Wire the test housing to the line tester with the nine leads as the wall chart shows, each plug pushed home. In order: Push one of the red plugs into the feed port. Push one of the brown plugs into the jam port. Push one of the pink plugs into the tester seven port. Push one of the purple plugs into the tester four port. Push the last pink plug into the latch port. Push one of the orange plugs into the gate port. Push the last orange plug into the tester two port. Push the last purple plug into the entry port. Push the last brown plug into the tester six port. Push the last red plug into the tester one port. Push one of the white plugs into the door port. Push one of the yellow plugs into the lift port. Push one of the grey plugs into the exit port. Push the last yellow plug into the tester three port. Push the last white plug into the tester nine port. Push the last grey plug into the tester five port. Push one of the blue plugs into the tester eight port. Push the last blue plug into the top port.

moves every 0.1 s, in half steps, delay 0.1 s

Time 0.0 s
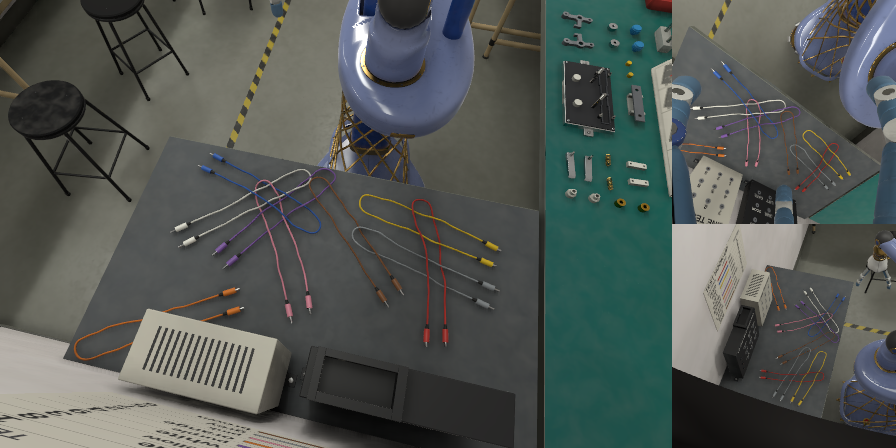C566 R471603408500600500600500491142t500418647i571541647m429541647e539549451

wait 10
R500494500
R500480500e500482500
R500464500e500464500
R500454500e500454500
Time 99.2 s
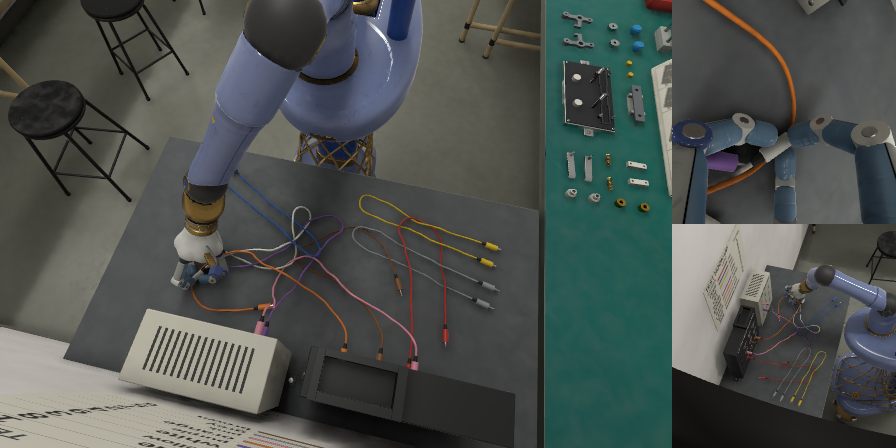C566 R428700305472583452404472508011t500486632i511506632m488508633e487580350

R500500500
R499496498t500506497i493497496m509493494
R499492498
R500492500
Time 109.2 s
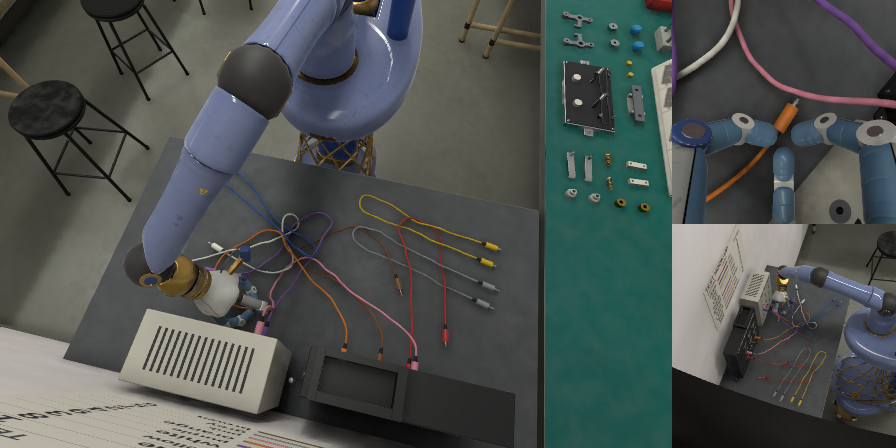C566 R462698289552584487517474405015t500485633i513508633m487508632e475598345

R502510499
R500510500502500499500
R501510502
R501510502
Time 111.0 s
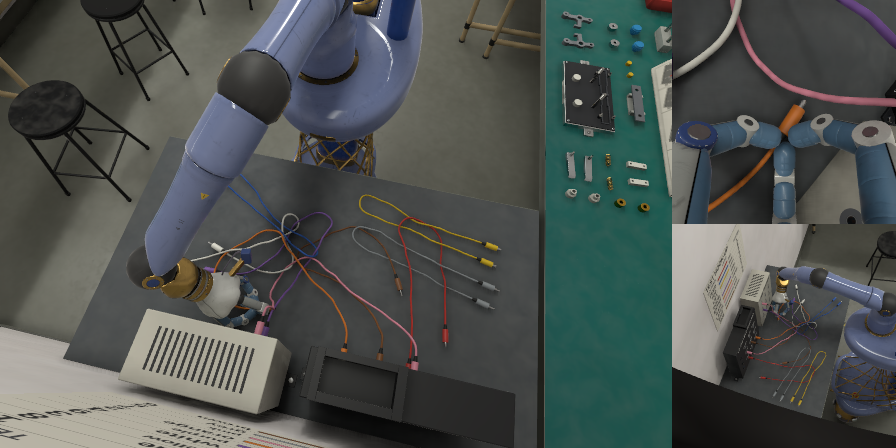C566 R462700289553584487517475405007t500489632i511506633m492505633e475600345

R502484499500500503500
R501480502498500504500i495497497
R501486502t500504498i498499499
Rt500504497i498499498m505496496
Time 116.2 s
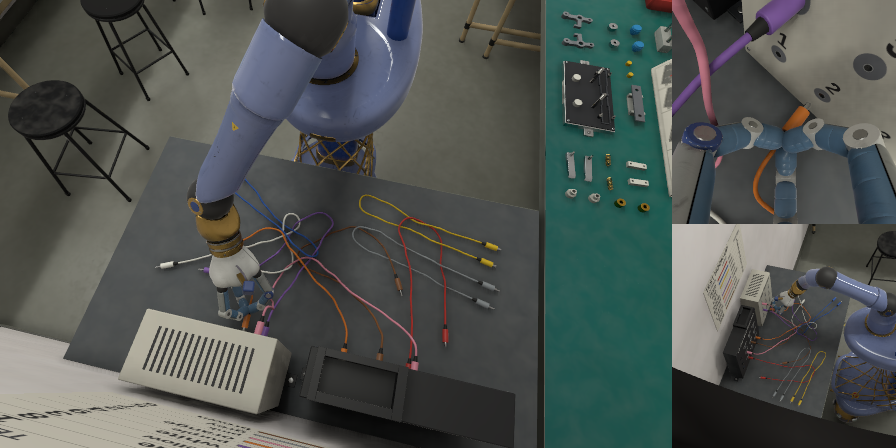C566 R460689286514578439401511491000t500492633i505503631m492506634e493577351

R496498488502508499500
R498498487502506499500
R497500490
R499500491
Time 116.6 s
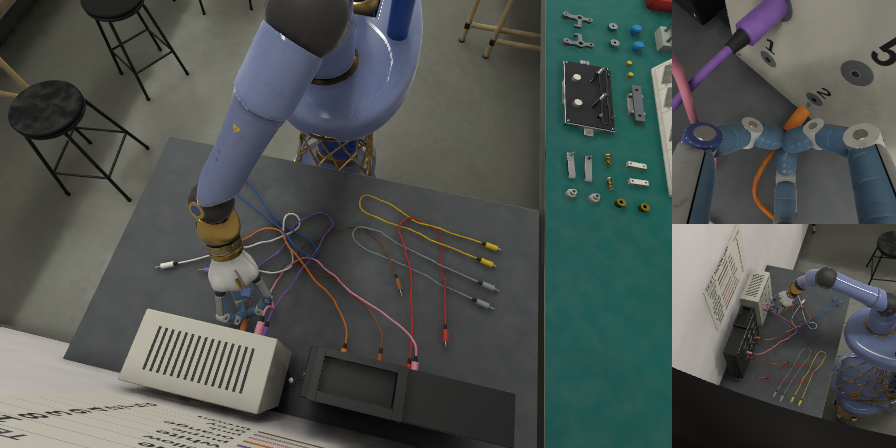C566 R459689284512579439401511496000t500492633i505503631m492506634e494577351

R499500491
R500498493
R499498491t500512491i488492490m515489486
Rt500514490i486492488m517488484
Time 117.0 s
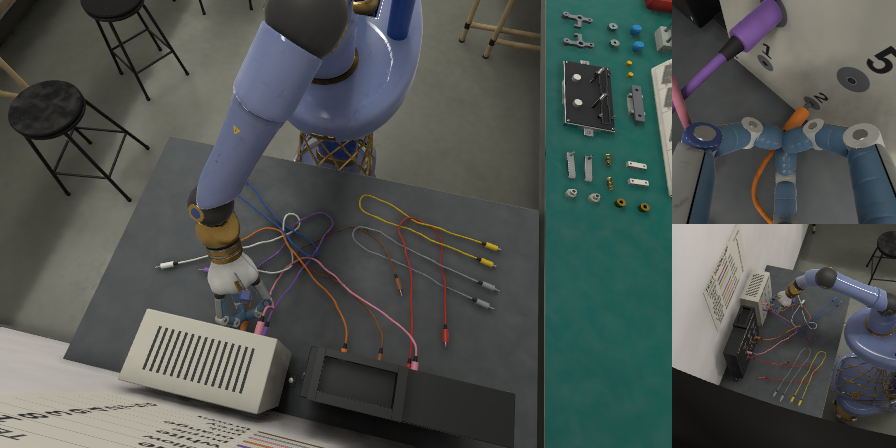C566 R459689283512579439401511496000t500492633i505503631m492506634e493577351

Rt500515488i485491486m519488482
R499500491
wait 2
R499500498
R501500504
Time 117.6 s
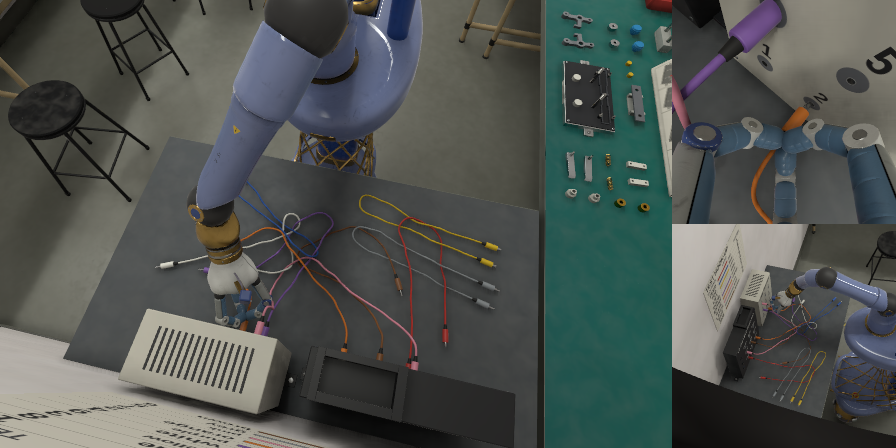C566 R459689283512579439401511496000t500492633i505503631m492506634e493577351

R503500510
R503500515t500512492i489493491m515490487
R501500512t500511492m514490488e510498500
hold
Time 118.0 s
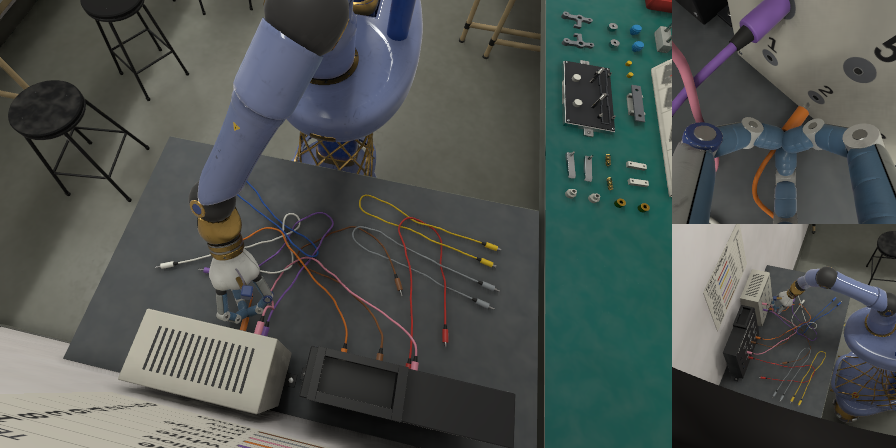C566 R459689285511578439401511496000t500492633i505503631m492506634e493576351

hold
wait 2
R500498500
R499498498503502500500
R498498494503504500500
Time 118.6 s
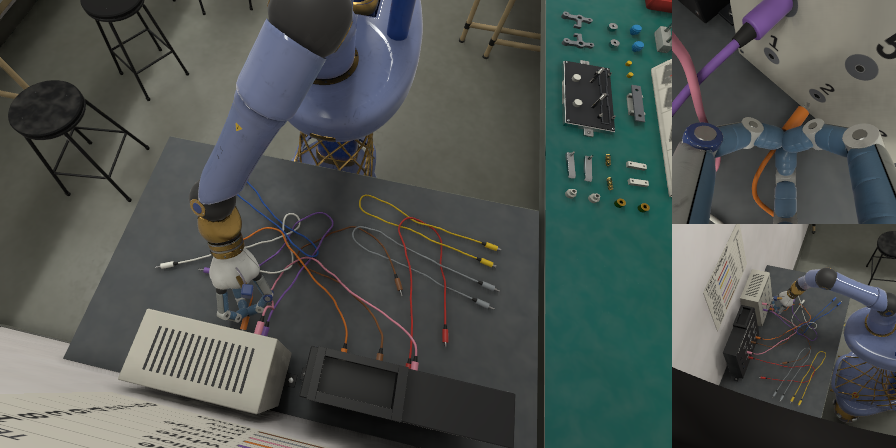C566 R459689286512578439401511496000t500492633i505503631m492506634e494576351

R497498492502504499500
R497500492
R497500492
R499500491
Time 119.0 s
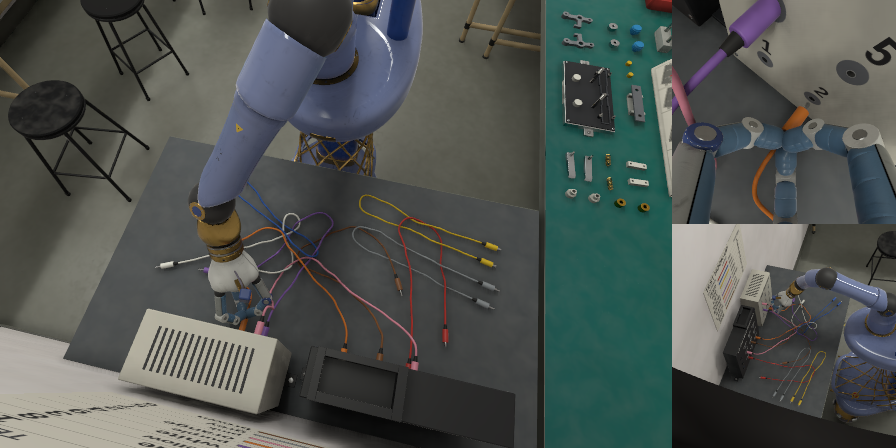C566 R459689284510579440401512498000t500492633i505503631m492506634e494577351

R499500491
R499498491t500512491i488493490m515489486
R500500490t500513490i487492488m517489484
R500500490t500515488i485491486m518488482
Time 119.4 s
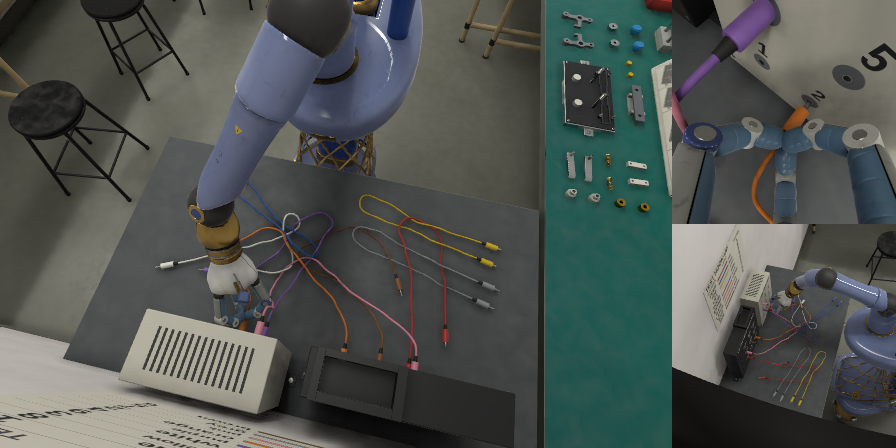C566 R458689283510580440401512498000t500492633i505503631m492506634e494577351

Rm519487482
hold
hold
R500500497
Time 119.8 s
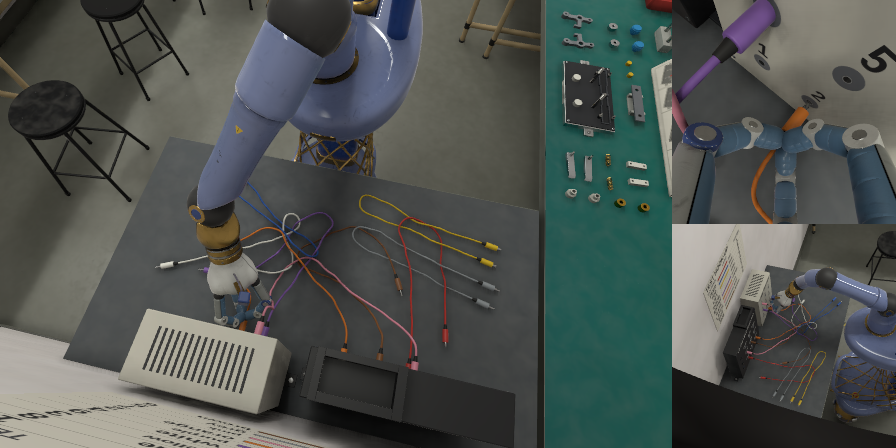C566 R458689283510580440401512498000t500492633i505503631m492506634e494577351

R501500504
R503502510
R503500515t500514489i486491487m517488483
Rt500511492i489493491m514490487
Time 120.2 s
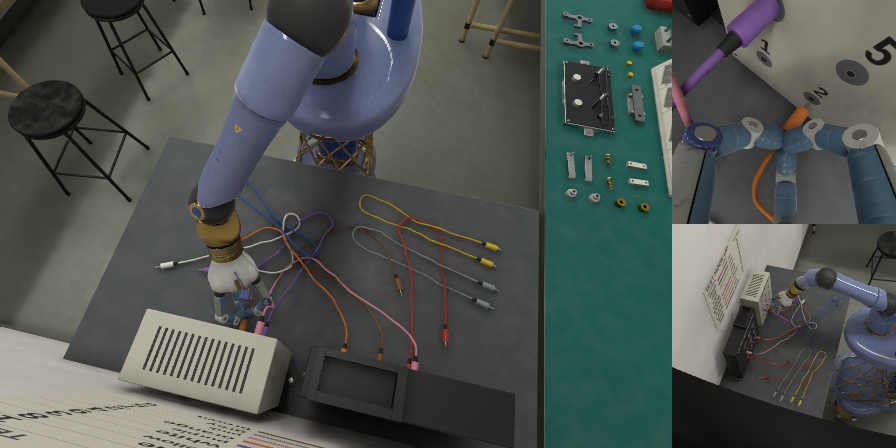C566 R459689285510579440401512498000t500492633i505503631m492506634e494576351

hold
hold
R502498499498500501500
R500498497
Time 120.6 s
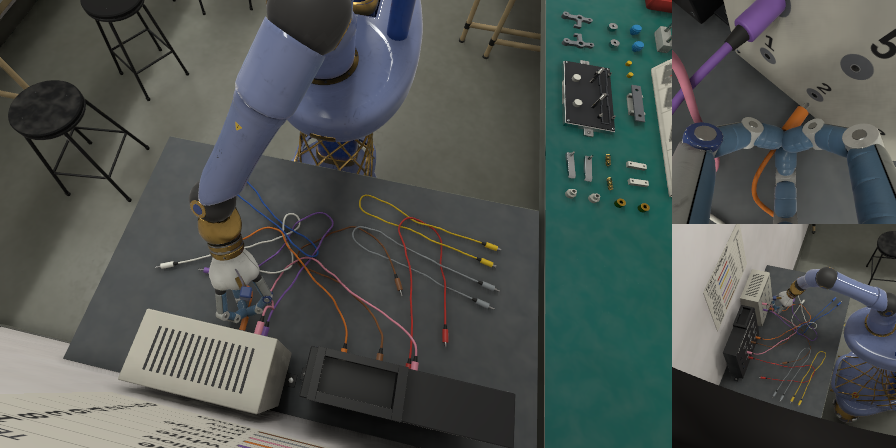C566 R459689285510579440401511498000t500492634i505503631m492506634e494576351

R500500493498500501500
R499500491
R499500491
R497500492
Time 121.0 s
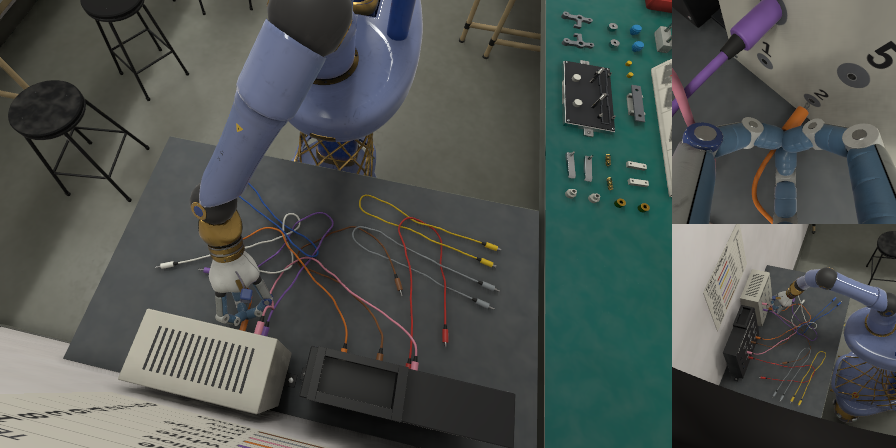C566 R459689284510579439401511498000t500492634i505503631m492506634e494576351

R498500494
R499498491t500512491i488493490m515489486
Rt500513490i486492488m517488484
Rt500515488i485491486m519488482
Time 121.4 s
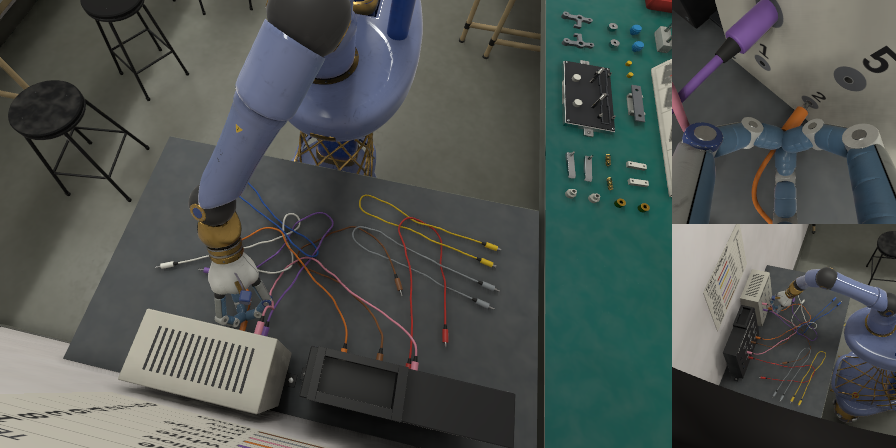C566 R458689283510579439401511498000t500492633i505503631m492506634e494577351

Ri484490485m519487481
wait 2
R502502499
R502502506
R504500512
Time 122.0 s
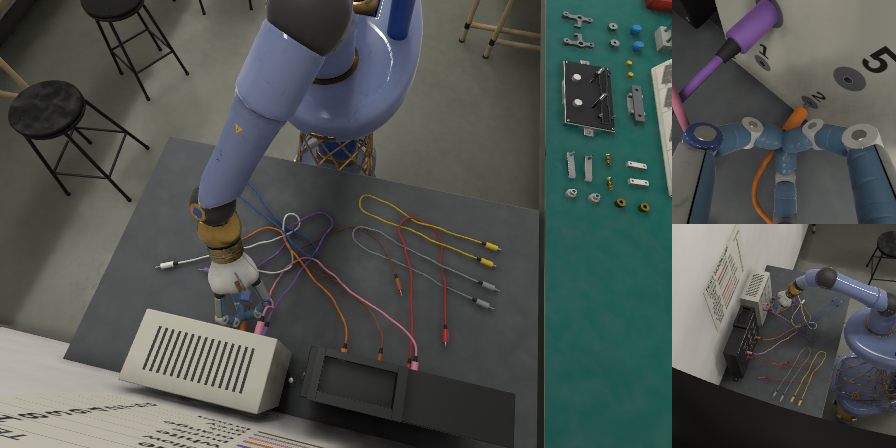C566 R459689284510579439401511498000t500492634i505503631m492506634e494576351

R503498515t500512491i488493490m515489486
R501498509i489493490m515490487
hold
hold
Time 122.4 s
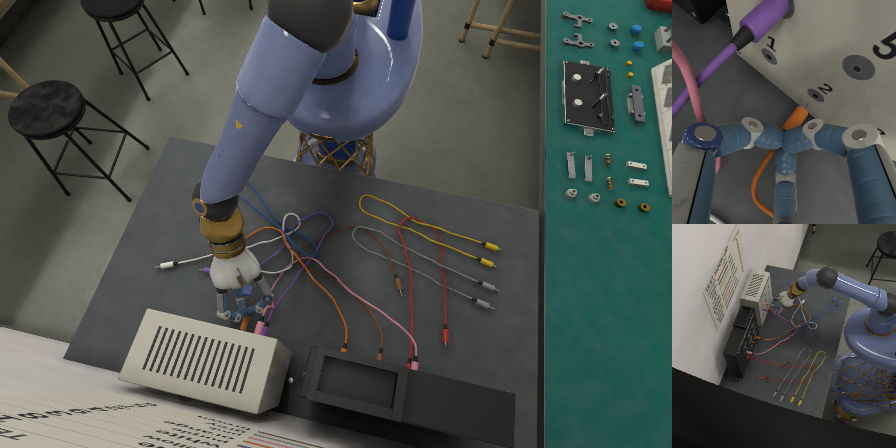C566 R459689286510579439401511498000t500492634i505503631m492506634e494576352

R498500497498502501500
R498500494
R498500494498502501500
R497500492e505506496
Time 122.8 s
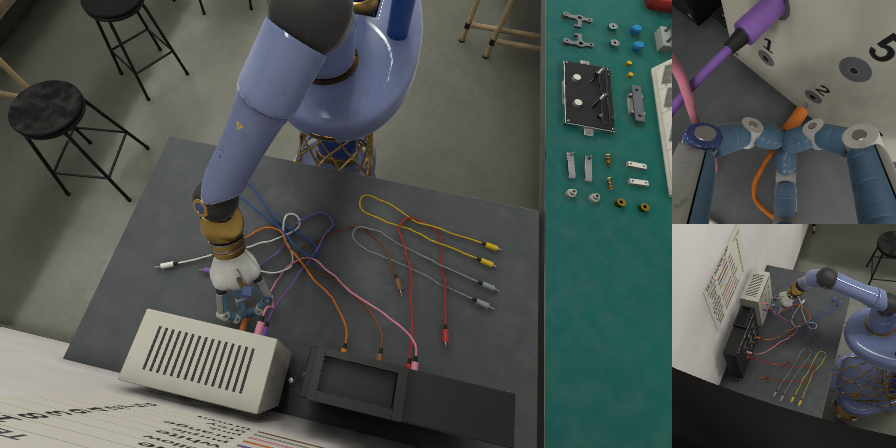C566 R459689285508578438401510499000t500492634i505503631m492506634e495576351

R499500491e505508496
R499500491e500506497
R499500491
R499498491i488493490m515489486
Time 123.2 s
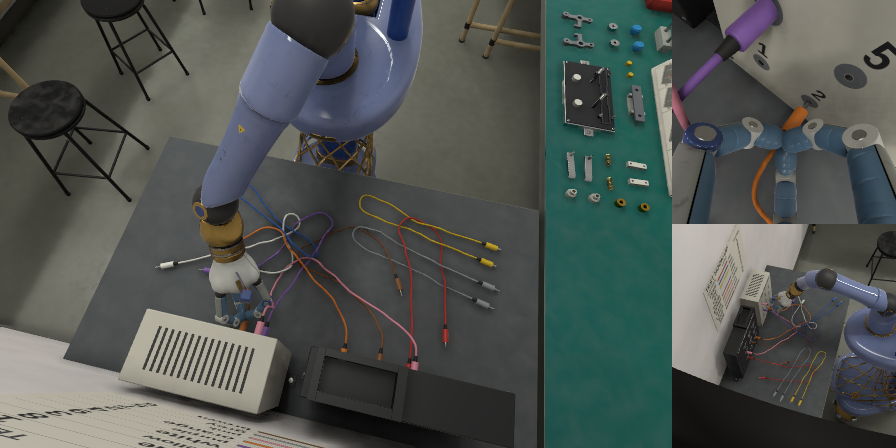C566 R458689283508578438401510499000t500492634i505503631m492506634e495577351

R499500491t500514490i486492488m517488484
Rt500515488i485491486m519488482
Ri484490485m519487481
hold
hold
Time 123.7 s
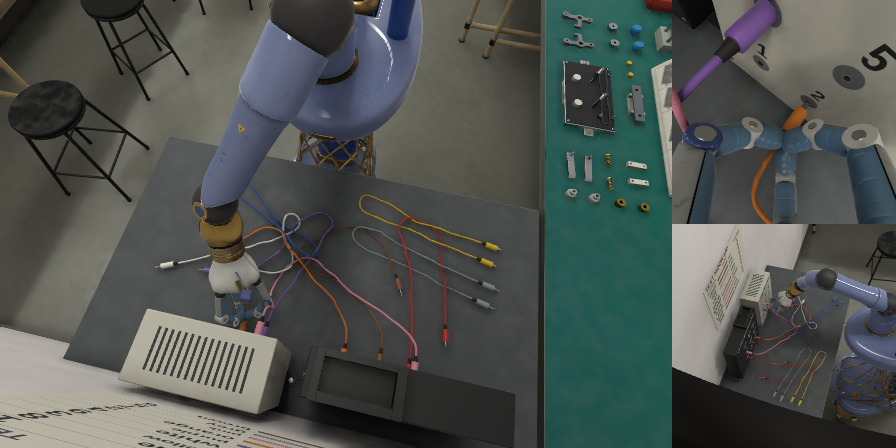C566 R458689283508578438401510500000t500492633i505503631m492506634e495577351

R499500498
R501500504
R503502510
R503500515t500512491i488493490m515489486
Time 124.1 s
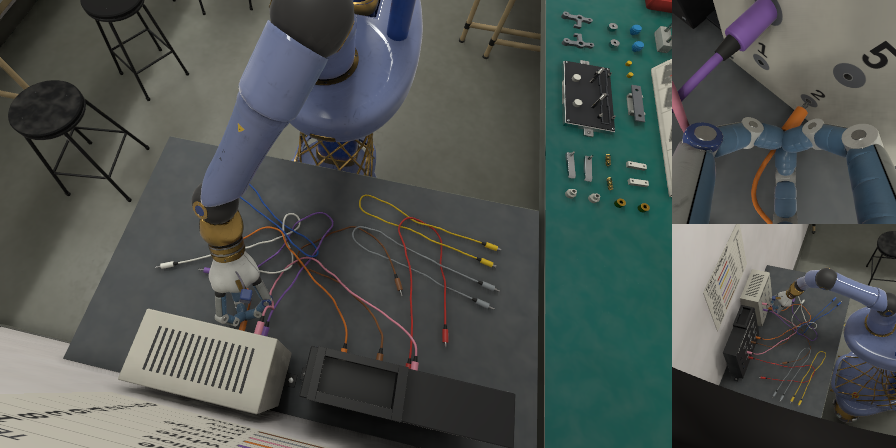C566 R458689284508578438401510500000t500492633i505503631m492506634e495577351

Ri489493490m515490487
hold
hold
R501500502490500503500
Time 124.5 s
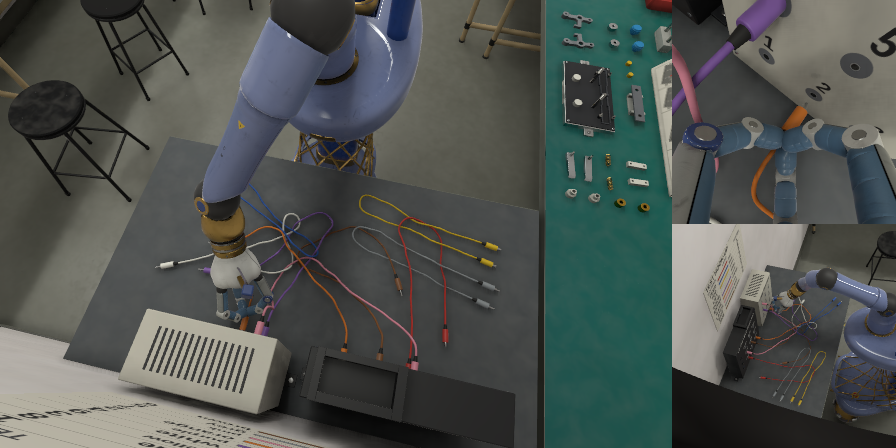C566 R459689285508578438401510500000t500492634i505503631m492506634e495576351

R501500502482502506500
R500498500488502507500
R498498497
R496500495
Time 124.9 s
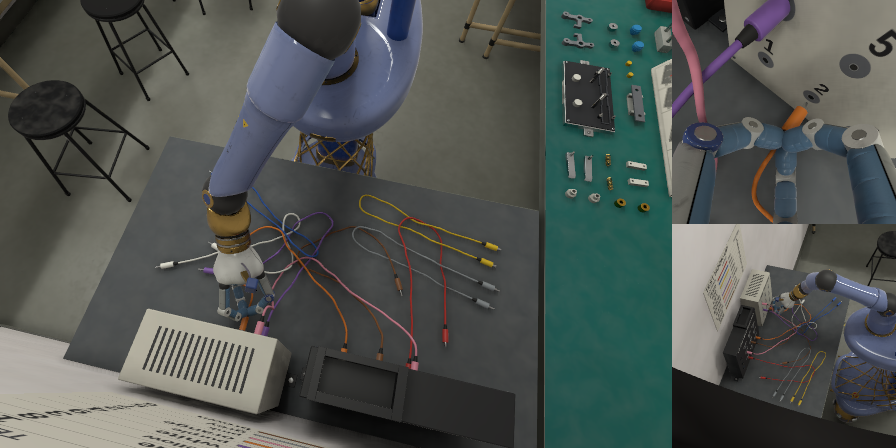C566 R459689285505573432400507499000t500492634i505503631m492506634e497577351

R498500494
R500500493
R499500491
R499500491
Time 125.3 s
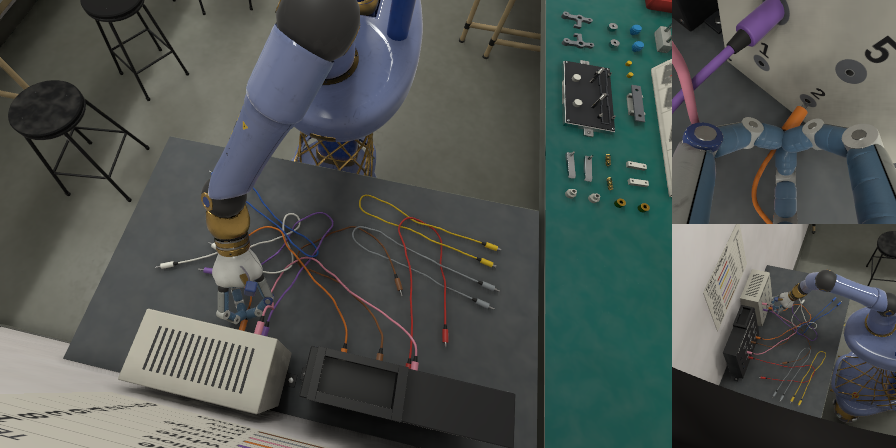C566 R459689284505573432400507500000t500492634i505503631m492506634e497577351

R498498494e503506498
R499498496i488493490m515489486
Rt500514490i486492488m517488484
Rt500515488i485491486m519487482
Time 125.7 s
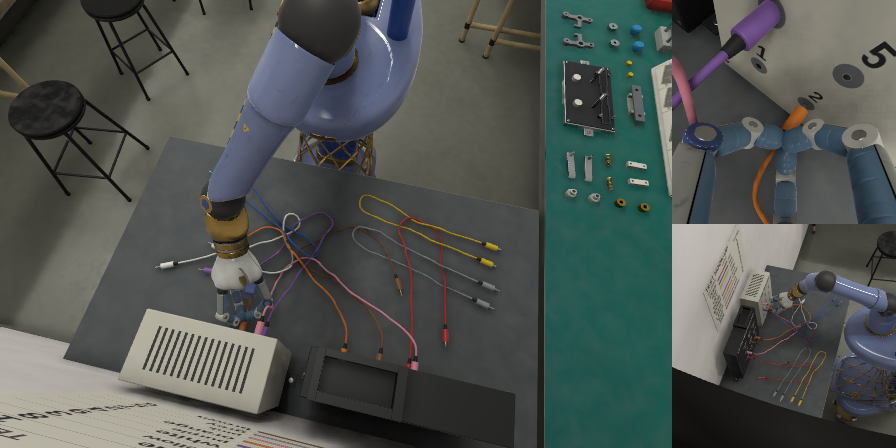C566 R458689283505573432400506499000t500492634i505503631m492506634e497578350

Ri484490485m519487481
R500500497497500500500
R499500496493498500500
R498500494486496505500
R497500492482496506500
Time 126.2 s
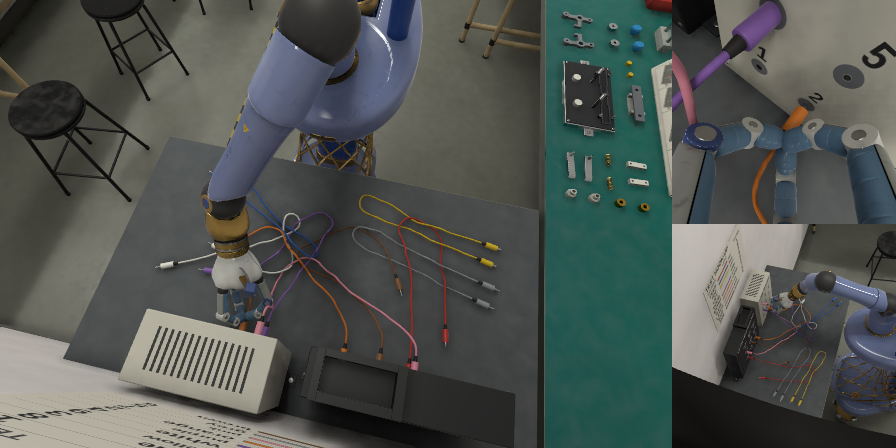C566 R459689283506572430400506499000t500492634i505503631m492506634e497579350

R499498491484496505500
R497498490490498503500
R497498485
R497500482
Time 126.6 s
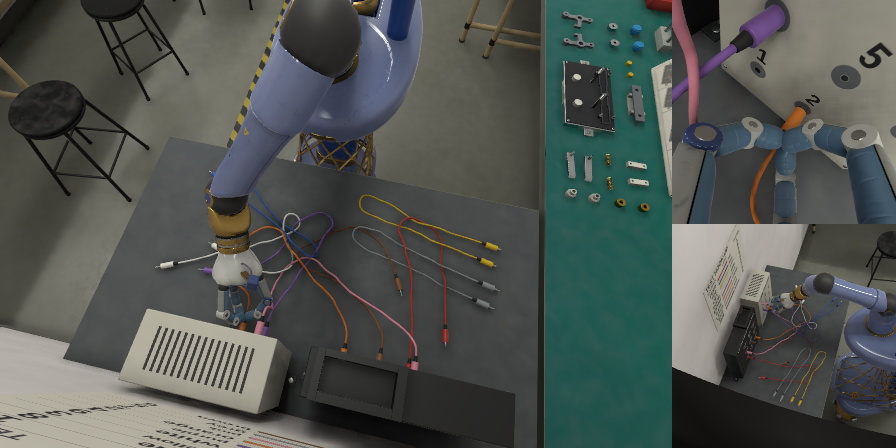C566 R458689282505565424400503495000t500492633i505503632m492506634e497582348

R497500482
hold
hold
hold
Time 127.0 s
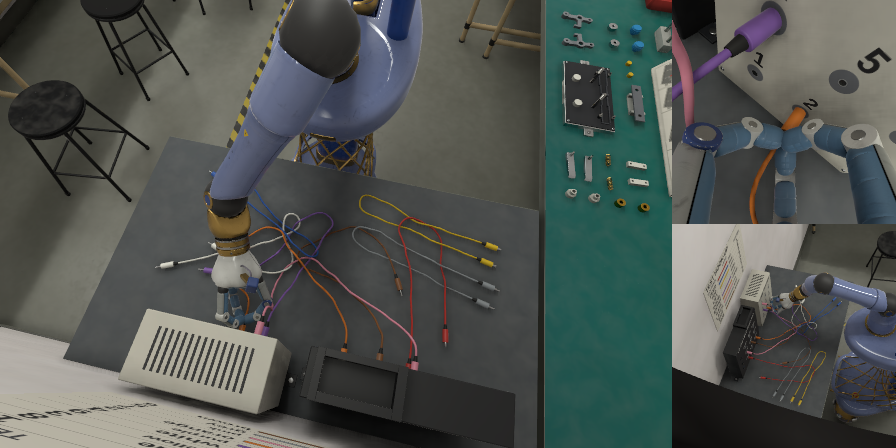C566 R458689281505565424400502495000t500491633i504503631m492506634e497582348

R499498491t500513489i487492487m517489483
R500498493t500503495i497498494m507495491
R499500496t500491499i510505500m494502497
R499498498t500487501i514508502m489505499
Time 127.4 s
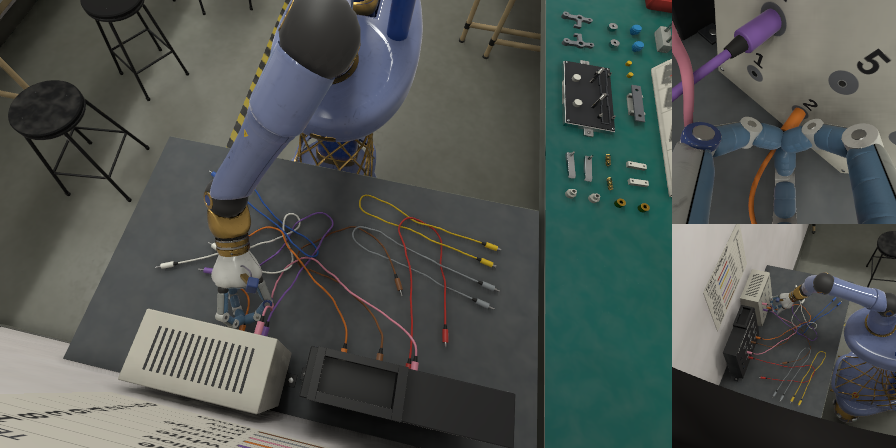C566 R458689281505564424400502495001t500491632i505503630m492506633e497582348

R501496504t500486502m488506501
R500494507t500493500i508505502
R498490511m497502500
R499486516e506490505
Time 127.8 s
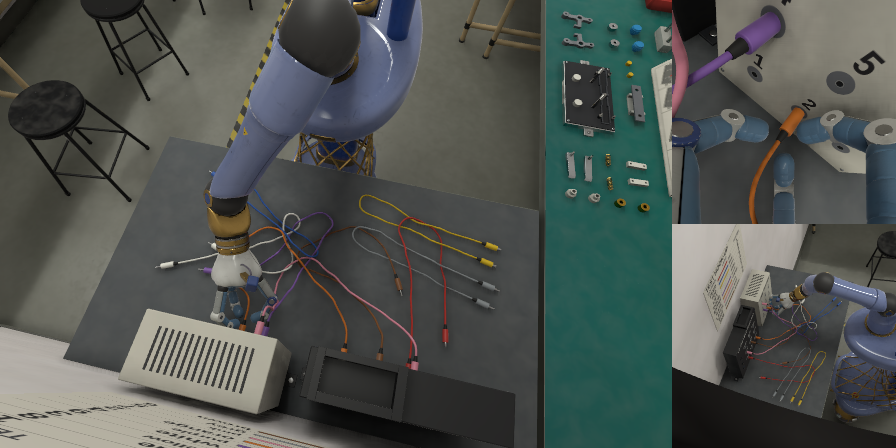C566 R458688282505564423400502495028t500477633i518510633m480511633e497581349

R498480524m501500500
R499472533t500505500i497498500m502499500
R498458538i496497500m504498500
R497446540t500505500i496497500
